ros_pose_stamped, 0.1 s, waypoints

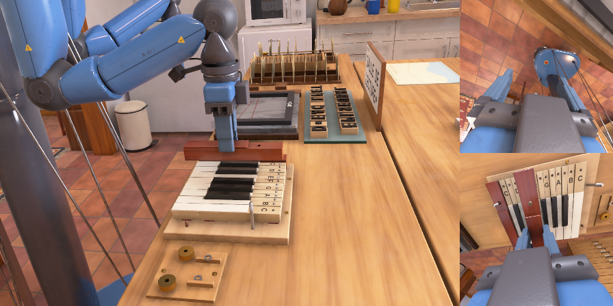R 357 -277 996, 1 1 -100, -35 -94 -1, 29. L 300 300 1010, 0 0 -100, 0 -100 0, 94. Base. Camera 267 -950 1294, 12 89 -43, 98 -17 -9
right_pose: {position: {x: 0.3573, y: -0.2766, z: 0.9962}, orientation: {x: -0.985, y: 0.175, z: -0.003, w: 0.006}}
right_gripper: {position: 0.0286}
left_pose: {position: {x: 0.2998, y: 0.2996, z: 1.0101}, orientation: {x: 1.000, y: -0.001, z: 0.001, w: 0.001}}
left_gripper: {position: 0.0940}
base: {forward: 0.0000, left: 0.0000, turn_left: 0.000}

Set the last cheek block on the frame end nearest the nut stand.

right_pose: {position: {x: 0.3269, y: -0.3625, z: 0.9963}, orientation: {x: -0.985, y: 0.174, z: 0.001, w: -0.002}}
right_gripper: {position: 0.0206}
left_pose: {position: {x: 0.3002, y: 0.2996, z: 1.0096}, orientation: {x: 1.000, y: 0.000, z: 0.000, w: 0.000}}
base: {forward: 0.0004, left: 0.0003, turn_left: 0.000}
